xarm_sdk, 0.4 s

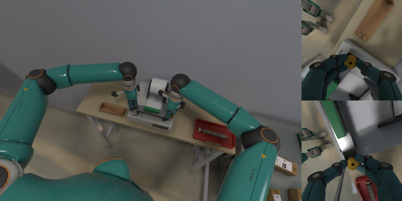R 492 -108 911, 0 0 -100, 96 -29 -1, 15, tips 0 -17 145, 12 14 146, -12 17 146. L 493 91 911, 1 -2 -100, 85 53 0, 15, tips 0 16 144, 12 -16 146, -12 -15 146. Base. Camera 107 -89 1586, 54 12 -84, 27 -96 4
right.set_servo_cartesian([491.8, -107.5, 911.3, -179.7, -0.2, 73.4])
right.set_gripper_position(102)
right.move_thumb(0.0, -16.7, 144.7)
right.move_index(11.5, 14.1, 145.8)
right.move_middle(-11.5, 17.2, 146.0)
left.set_servo_cartesian([492.6, 90.9, 910.7, 180.0, 1.1, 122.3])
left.set_gripper_position(101)
left.move_thumb(0.0, 16.4, 144.2)
left.move_index(11.5, -16.1, 146.0)
left.move_middle(-11.5, -15.2, 146.0)
base.move(0.0, 0.0, 0.0)

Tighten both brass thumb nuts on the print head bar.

right.set_servo_cartesian([491.0, -111.5, 940.6, -180.6, -1.8, 69.3])
right.set_gripper_position(147)
right.move_thumb(0.0, -20.5, 144.4)
right.move_index(11.5, 18.3, 145.4)
right.move_middle(-11.5, 21.1, 145.5)
left.set_servo_cartesian([489.7, 92.7, 947.7, 176.8, -0.8, 110.5])
left.set_gripper_position(144)
left.move_thumb(0.0, 20.1, 144.5)
left.move_index(11.5, -20.1, 145.8)
left.move_middle(-11.5, -19.0, 145.8)
